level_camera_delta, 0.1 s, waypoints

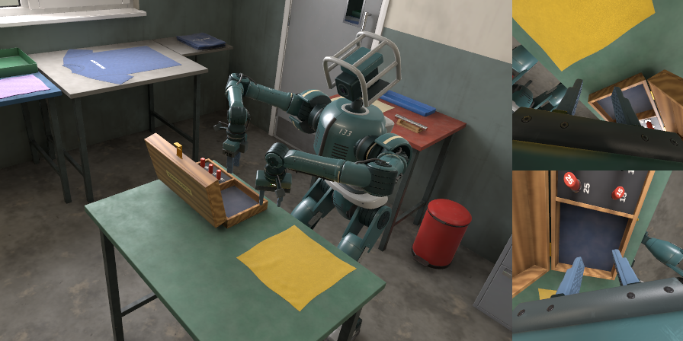R -5 828 1338, -1 100 1, 39 0 92, 47. L 128 827 1132, 1 98 21, -100 0 4, 48. Base. Camera 988, 5 53 85, 100 -10 0

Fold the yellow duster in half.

R500500500500499501500 L500500500500501500500 B485545541
